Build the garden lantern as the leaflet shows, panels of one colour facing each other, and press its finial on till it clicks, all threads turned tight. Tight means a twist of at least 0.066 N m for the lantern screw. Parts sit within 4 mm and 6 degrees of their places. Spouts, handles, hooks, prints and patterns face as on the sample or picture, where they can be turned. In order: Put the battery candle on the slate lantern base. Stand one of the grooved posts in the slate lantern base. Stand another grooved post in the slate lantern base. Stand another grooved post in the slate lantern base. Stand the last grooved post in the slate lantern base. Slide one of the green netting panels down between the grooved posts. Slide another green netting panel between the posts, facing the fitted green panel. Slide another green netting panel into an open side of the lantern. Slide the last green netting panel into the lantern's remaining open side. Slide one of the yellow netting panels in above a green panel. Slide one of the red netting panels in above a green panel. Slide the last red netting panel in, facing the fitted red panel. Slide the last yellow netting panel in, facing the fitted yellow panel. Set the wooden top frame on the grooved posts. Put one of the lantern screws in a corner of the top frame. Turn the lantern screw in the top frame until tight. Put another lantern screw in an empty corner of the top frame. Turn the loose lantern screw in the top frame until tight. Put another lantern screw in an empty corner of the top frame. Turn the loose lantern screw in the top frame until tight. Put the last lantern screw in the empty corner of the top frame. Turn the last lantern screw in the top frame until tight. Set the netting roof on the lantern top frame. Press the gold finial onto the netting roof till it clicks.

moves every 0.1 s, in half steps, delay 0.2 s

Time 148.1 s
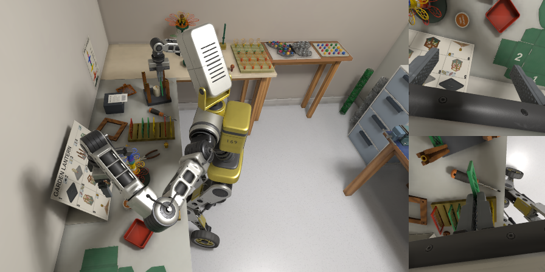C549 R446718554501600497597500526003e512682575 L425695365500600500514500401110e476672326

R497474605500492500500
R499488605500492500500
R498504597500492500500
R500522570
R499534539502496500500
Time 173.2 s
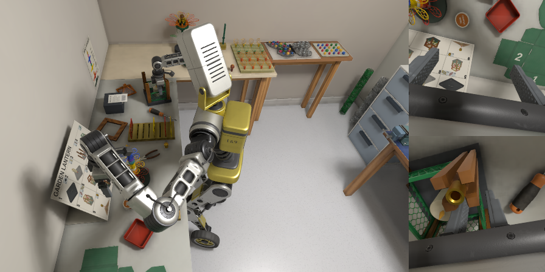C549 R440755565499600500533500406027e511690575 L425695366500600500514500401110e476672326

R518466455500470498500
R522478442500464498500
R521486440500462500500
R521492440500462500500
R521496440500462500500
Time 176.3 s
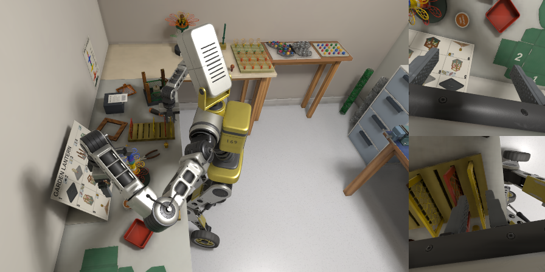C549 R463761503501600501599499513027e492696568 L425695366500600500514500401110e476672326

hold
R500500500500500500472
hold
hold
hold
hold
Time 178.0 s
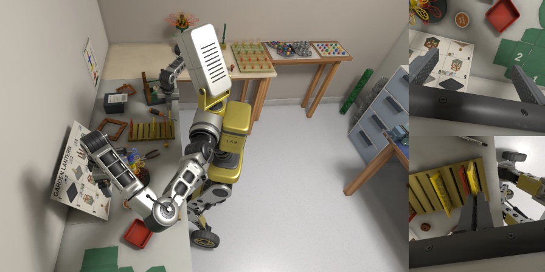C549 R461734511500600499599500515003e499683572 L425695366500600500514500401110e476672326

R485446586500494500500
R482454590500494500500
R481462595498494500500
R481468597498494500500
R482474599500494500500
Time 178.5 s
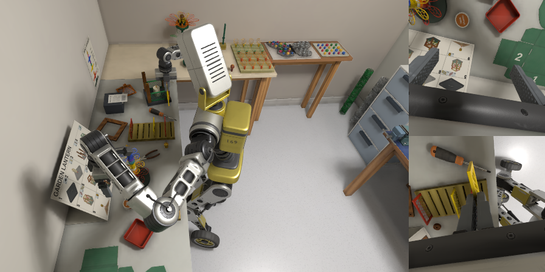C549 R456718537501600497598500521003e513682576 L425695366500600500514500401110e476672326

R480478599500492500500e519494502
R480482601500492500500
R480484601500494500500
R480488601500494500500
R478492601500492500500
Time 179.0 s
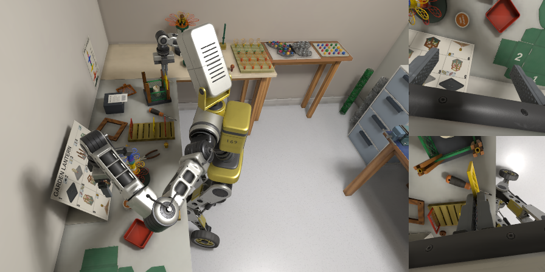C549 R451713564501600496596500527003e518681576 L425695366500600500514500401110e476672326

R479504597500492500500
R479516589500494500500
R484528565500496500500
R490534537
R495524515502498500500
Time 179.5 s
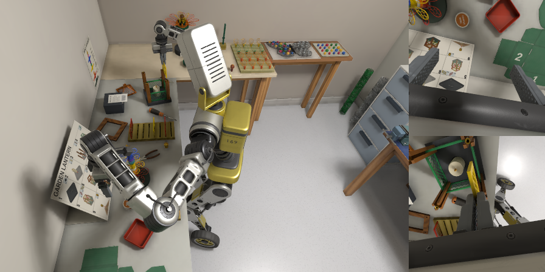C549 R446715585502600494595500532003e513681576 L425695366500600500514500401110e476672326

hold
hold
hold
R500506500
R498512502
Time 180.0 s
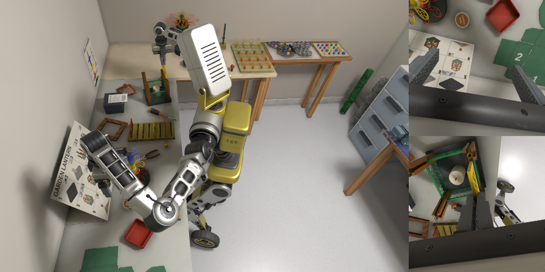C549 R446718587502600495594500533003e513682576 L425695366500600500514500401110e476672326

R497514505
R497514507
R499516504
R500518502
R500514500
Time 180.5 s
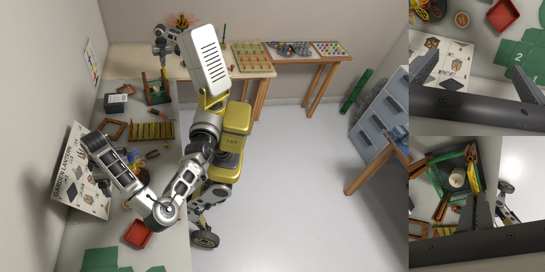C549 R445722588502600495594500533003e513683576 L425695366500600500514500401110e476672326

R500506500500500502500
hold
hold
R499512496504500501500
R501528494509500502500
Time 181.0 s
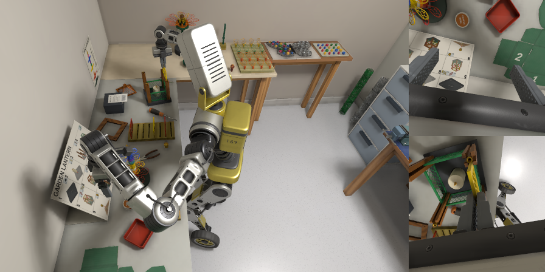C549 R445723588501600495594500533003e514684576 L425695366500600500514500401110e476672326

R501544496509500502500
R502552498505498503500
R500548498e508504500
R500540500e504502501
R500530500e500504502
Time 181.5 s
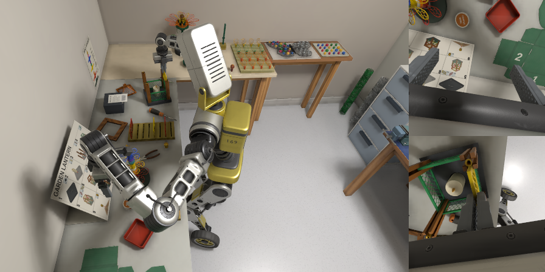C549 R445735587500600500594500534003e517686576 L425695366500600500514500401110e476672326

R500522500e500506502
R500512500
hold
hold
R500500500500500498500
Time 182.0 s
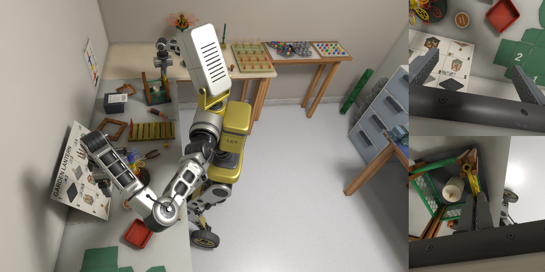C549 R445739587499600500594501534003e517687576 L425695366500600500514500401110e476672326

hold
hold
R500502500500500500524
hold
hold
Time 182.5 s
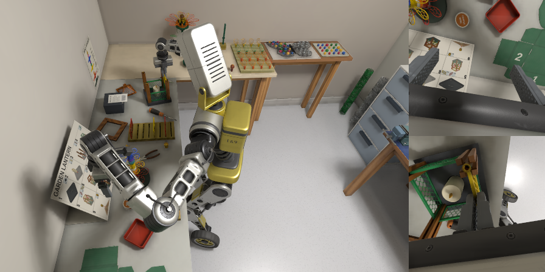C549 R445739587500600500594500534018e517687576 L425695366500600500514500401110e476672326

hold
hold
hold
hold
R500478500
R501458496
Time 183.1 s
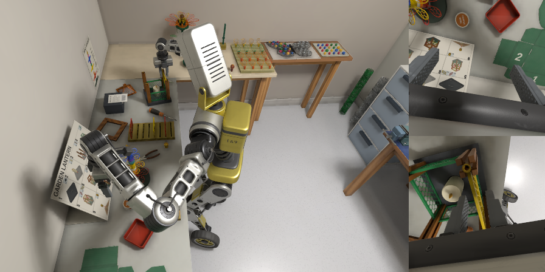C549 R445740587500600500594500534027e517687576 L425695366500600500514500401110e476672326

R503446470500502500500
R505448443500504500500
R508468418500506500500
R509490404500508500500
R510508399500508498500
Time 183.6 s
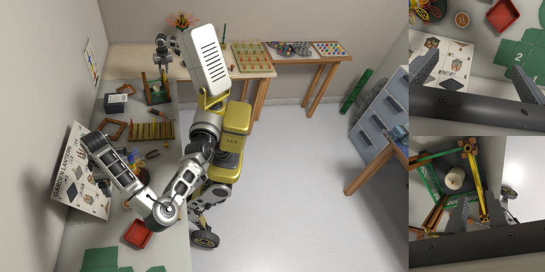C549 R446728579500600501595500532027e518685577 L425695366500600500514500401110e476672326

R509518397498508498500e496498499
R509522397498506500500e491498498
R510524399498506500500e479500497
R510526401500508500500e472504496
R508528402500508500500e462506494
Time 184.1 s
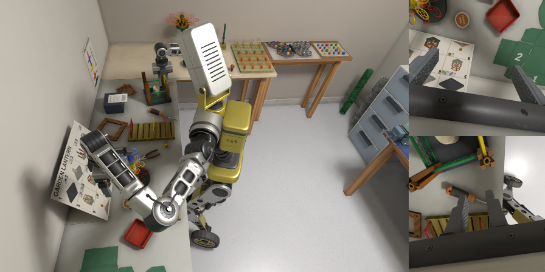C549 R449732548500600500597500525027e516685576 L425695366500600500514500401110e476672326

R508530402498508498500e455504490
R508532402498508498500
R509534404500508500500
R509538404500506500500
R510542408498506500500
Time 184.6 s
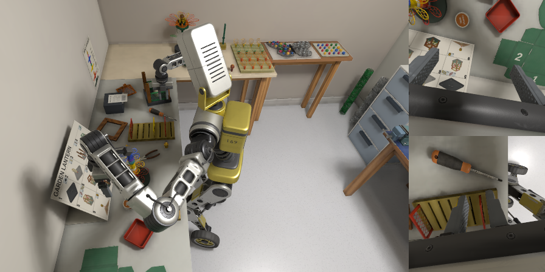C549 R452741522500600501598500517027e502687573 L425695366500600500514500401110e476672326

R508544418498506500500
R505542441500506500500
R504536462
R502522483
R501508496498500500500
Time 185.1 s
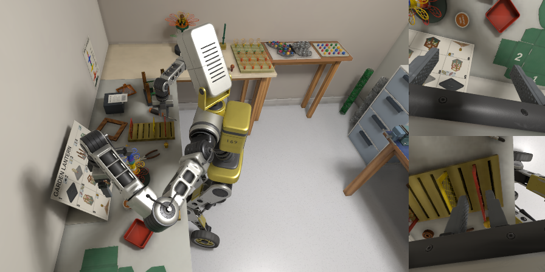C549 R454751504500600501599500513027e488692566 L425695366500600500514500401110e476672326

hold
hold
R500514502
R502530502
R502538502
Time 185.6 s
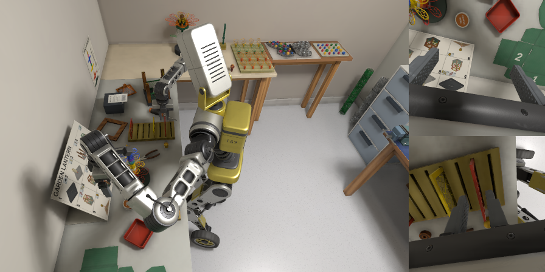C549 R454754502500600500599500513027e488693566 L425695366500600500514500401110e476672326

R500534500e497508497
R500520500
hold
R500500500
hold
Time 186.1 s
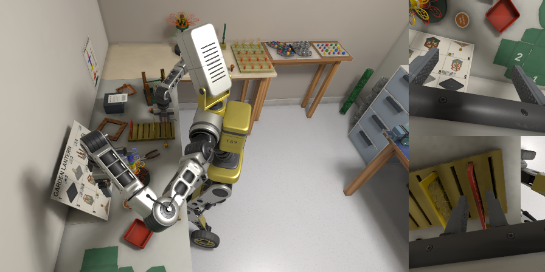C549 R454761502500600500599500513027e488696566 L425695366500600500514500401110e476672326

R500500500500500500472
hold
hold
hold
hold
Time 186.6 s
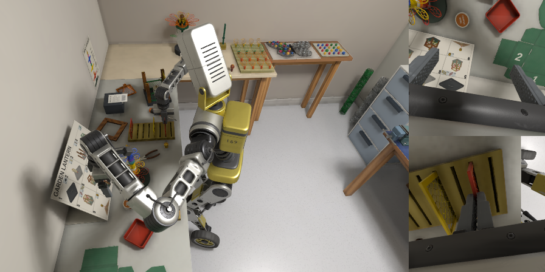C549 R455761502500600500599500513003e488696566 L425695366500600500514500401110e476672326

hold
R500482500
R500462500
R498450502500502500500
R498446511500506500500
R494442528500518500500
R490438545500530500500
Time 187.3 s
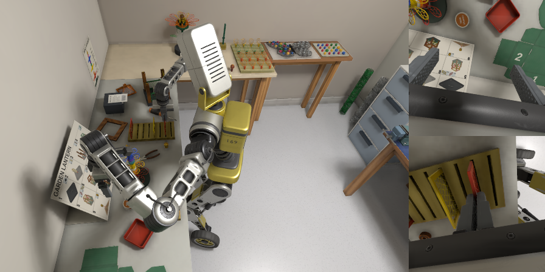C549 R454751503500600500599500511003e489691567 L425695366500600500514500401110e476672326

R489442558498536498500
R488448562498538498500
R486454563500538500500
R485456561500538500500
R485458561500538500500
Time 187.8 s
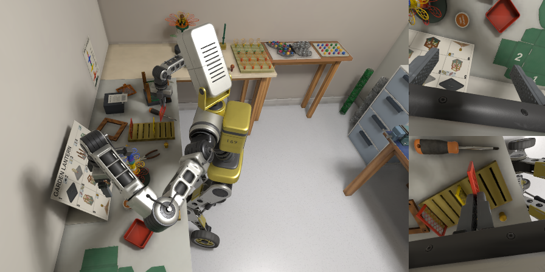C549 R451736518500600498598500479003e500686572 L425695366500600500514500401110e476672326

R485460561500538500500
R487462560498538500500
R488462562498538502500
R488462562500538502500e524484505
R486464563500538500500
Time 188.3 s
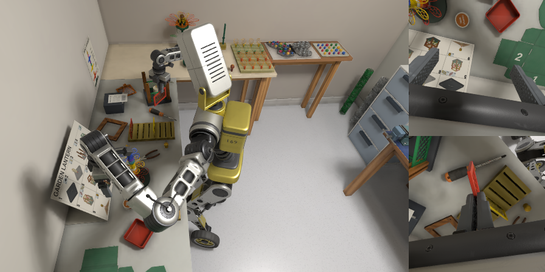C549 R447725535498600497584500445003e508683575 L425695366500600500514500401110e476672326

R485466561500538500500
R485468561500538500500
R485472561500538502500
R486476563500538502500
R488484562500538502500
